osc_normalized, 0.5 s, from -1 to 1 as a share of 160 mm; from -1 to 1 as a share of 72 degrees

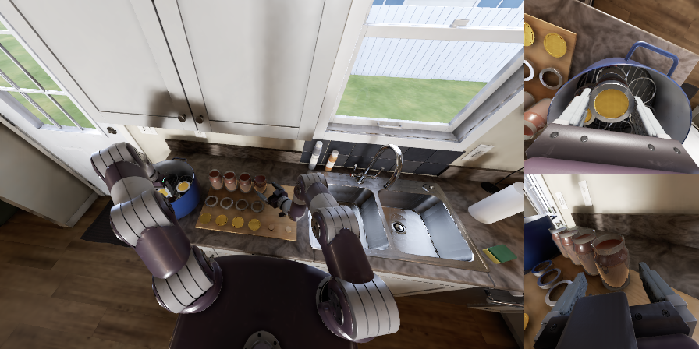R 555 54 93, 68 69 -25, 71 -71 0, 94. L 408 542 182, 0 0 -100, -16 99 0, 70. Base. Camera 19 13 899, 62 8 -78, 12 -99 0

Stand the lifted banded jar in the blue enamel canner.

[0.181, 0.183, -0.038, 0.000, 0.000, 0.000, -0.99, -0.002, 0.000, -0.255, 0.000, 0.000, 0.000, -0.07, 0.000, 0.000, 0.000]
